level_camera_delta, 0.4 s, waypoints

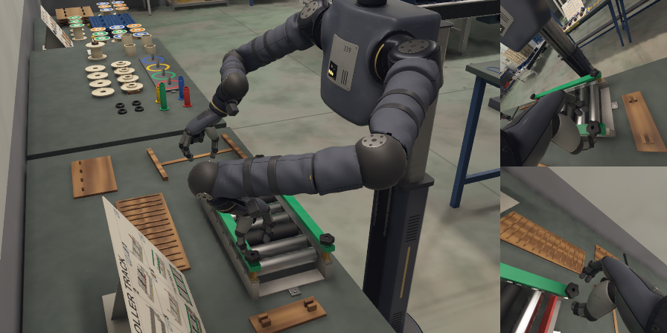R -149 676 1286, 0 100 1, -99 0 -13, 46, tips 15 16 124, 24 77 125, 6 77 125, -10 40 66, -21 39 59. L -3 680 886, 1 100 0, -70 1 -72, 45, tips 15 -17 124, 24 -77 126, 6 -77 125, -10 -40 66, -21 -39 59. Base. Camera 830, -1 49 87, 100 2 0

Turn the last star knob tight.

R500500500500500500499t501501500i500500500m500500501r500500500l500500500 L500500500500500500501t500500500i500500499m500500500r500500500l501500499 B500500502
